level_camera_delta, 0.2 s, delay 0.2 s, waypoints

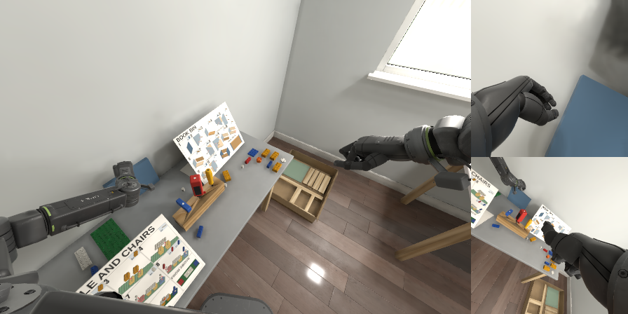R 271 312 245, -1 100 4, -68 -4 73, 0, tips 62 72 57, 17 35 53, 4 50 70, -8 32 49, -17 32 46. L -462 574 451, -54 73 41, 21 59 -78, 5, tips 13 -30 104, 17 -48 104, 4 -48 105, -10 -49 102, -23 -51 92. Base. Camera 1555, 0 73 68, 100 0 0

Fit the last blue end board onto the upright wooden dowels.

R500500500500500500500t499499501i500500500m500499500r500500500l500500500 L495505493520471484495t500500501i500499501m500500500r500500500l500499500 B500500500
